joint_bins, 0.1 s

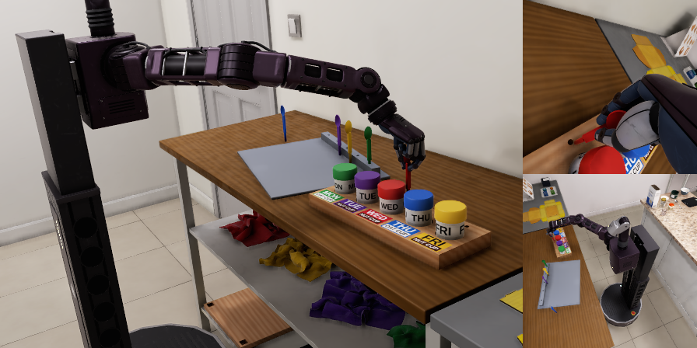R joints 98 64 -123 48 -100 47 -124, 518 -620 125, 0 0 -100, 50 -86 0, 2, tips 12 30 105, 19 45 105, 5 45 105, -8 35 52, -18 33 47. Torso joints 704. Base. Camera -276 -1503 549, 42 84 -34, 88 -47 -9

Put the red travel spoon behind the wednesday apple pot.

128 128 129 127 131 128 126 0 128 128 128 128 128 128 128 128 128 128 128 128 128 128 128 128 128 128 128
